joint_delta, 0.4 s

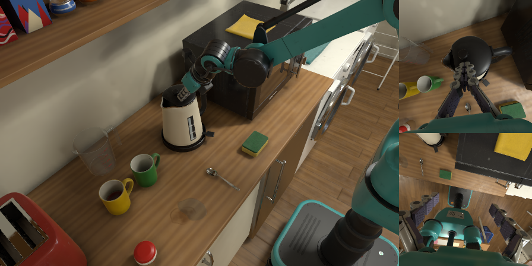R joints -19 11 81 0 90 19, 497 -16 485, 0 0 -100, 0 -100 0, 116. L joints 13 29 128 12 57 -22, 696 289 241, 57 -5 -82, -9 -100 0, 0. Torso joints 297. Camera 180 809 846, 45 -51 -74, -78 -62 -4

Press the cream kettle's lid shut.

R500503500500501500500 L500503500500501501501
